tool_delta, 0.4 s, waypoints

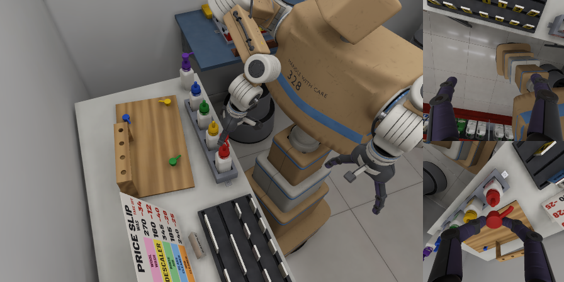R 43 793 563, -19 98 9, -42 0 -91, 21, tips 0 -18 144, 0 20 145. L 344 671 326, 0 100 0, -57 0 82, 126, tips 0 75 146, 0 -74 147. Base. Camera 1876, 0 83 56, 100 0 0

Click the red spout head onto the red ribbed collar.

R504500508500501504485t500536478i500450464 L500501500 B500500500
